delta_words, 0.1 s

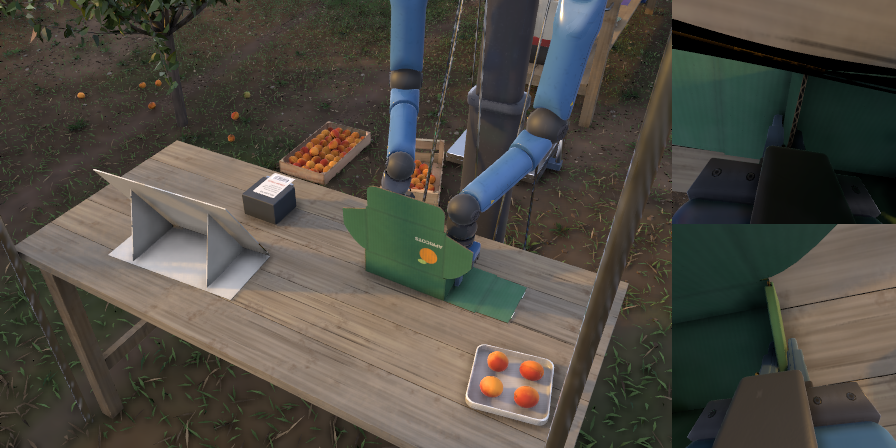R 83 1078 1300, -25 91 -33, -85 -5 53, 14. L 274 1105 1185, 0 100 0, -85 0 52, 7. Base. Camera 1120, -2 61 79, 100 3 0

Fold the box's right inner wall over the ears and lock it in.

R left 2 down 12 near 3 tipnear 1 cw 1 tipright 2 close 4 L down 15 near 1 tipaway 0 close 1 B500500500
